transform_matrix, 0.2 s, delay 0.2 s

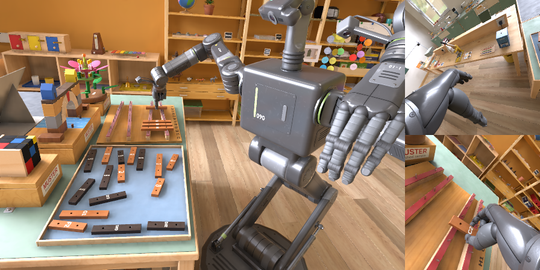R 83 -741 75, -1 0 -100, -50 -86 1, 11, tips 15 28 124, 15 63 126, 7 45 67, -10 41 60, -22 41 54. L 414 341 403, 0 0 -100, -100 0 0, 96, tips 15 12 123, 21 -106 124, 4 -106 125, -13 -107 122, -28 -104 102. Base. Camera 804 450 586, -60 -67 -44, -76 65 7
right matrix: 0.864 -0.503 -0.006 0.083 -0.503 -0.864 -0.004 -0.741 -0.003 0.007 -1.000 0.075; gripper: 0.011; thumb: 0.015 0.028 0.124; index: 0.015 0.063 0.126; middle: 0.007 0.045 0.067; ring: -0.010 0.041 0.060; little: -0.022 0.041 0.054
left matrix: 0.001 -1.000 -0.001 0.414 -1.000 -0.001 0.001 0.341 -0.001 0.001 -1.000 0.403; gripper: 0.096; thumb: 0.015 0.012 0.123; index: 0.021 -0.106 0.124; middle: 0.004 -0.106 0.125; ring: -0.013 -0.107 0.122; little: -0.028 -0.104 0.102
base: 0.000 0.000 0.000

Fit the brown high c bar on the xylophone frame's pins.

right matrix: 0.865 -0.502 -0.006 0.083 -0.502 -0.865 -0.005 -0.741 -0.003 0.007 -1.000 0.065; gripper: 0.000; thumb: 0.015 0.034 0.123; index: 0.016 0.057 0.124; middle: 0.006 0.044 0.067; ring: -0.011 0.042 0.060; little: -0.021 0.041 0.054
left matrix: 0.001 -1.000 -0.001 0.414 -1.000 -0.001 0.000 0.341 0.000 0.001 -1.000 0.403
